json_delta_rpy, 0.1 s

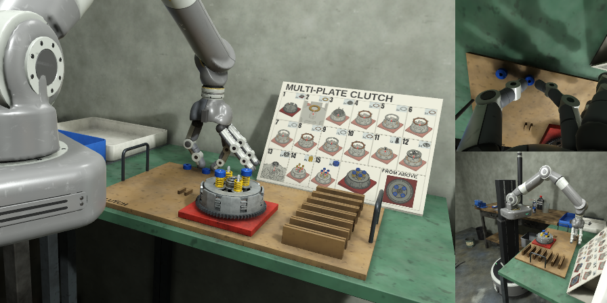R 624 277 45, 0 0 -100, 55 -84 0, 13, tips 0 -19 176, 30 124 157, 0 17 178, -30 125 157. Camera -69 -545 360, 66 71 -25, 74 -66 7

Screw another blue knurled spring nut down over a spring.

{"arm": {"grip": 0.03, "thumb": {"thumb_x": 0.0, "thumb_y": 1.0, "thumb_z": 0.0}, "middle": {"middle_x": 0.0, "middle_y": -2.0, "middle_z": 0.0}}}
